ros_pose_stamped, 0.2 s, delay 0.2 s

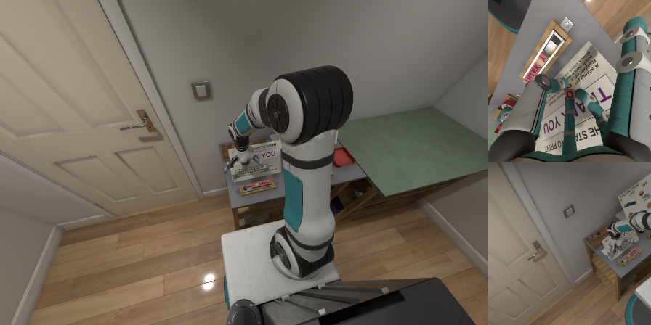R 495 50 134, 1 -10 -99, 98 -21 3, 21, tips 0 -18 147, 106 -34 135, 11 14 147, -11 16 147, -109 -35 133. Base. Camera 14 170 818, 59 -14 -80, -23 -97 0
pose: {position: {x: 0.4952, y: 0.0501, z: 0.1344}, orientation: {x: 0.776, y: 0.629, z: -0.031, w: 0.042}}
gripper: {position: 0.0207}
thumb: {thumb_x: 0.0000, thumb_y: -0.0177, thumb_z: 0.1467}
index: {index_x: 0.1057, index_y: -0.0343, index_z: 0.1354}
middle: {middle_x: 0.0106, middle_y: 0.0144, middle_z: 0.1469}
ring: {ring_x: -0.0115, ring_y: 0.0158, ring_z: 0.1469}
little: {little_x: -0.1092, little_y: -0.0354, little_z: 0.1326}
base: {forward: 0.0000, left: 0.0000, turn_left: 0.000}

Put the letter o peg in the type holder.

pose: {position: {x: 0.4602, y: 0.0399, z: 0.0800}, orientation: {x: 0.615, y: 0.787, z: -0.020, w: 0.043}}
gripper: {position: 0.0061}
thumb: {thumb_x: 0.0000, thumb_y: -0.0159, thumb_z: 0.1459}
index: {index_x: 0.1056, index_y: -0.0342, index_z: 0.1355}
middle: {middle_x: 0.0086, middle_y: 0.0134, middle_z: 0.1459}
ring: {ring_x: -0.0095, ring_y: 0.0134, ring_z: 0.1454}
little: {little_x: -0.1093, little_y: -0.0354, little_z: 0.1326}
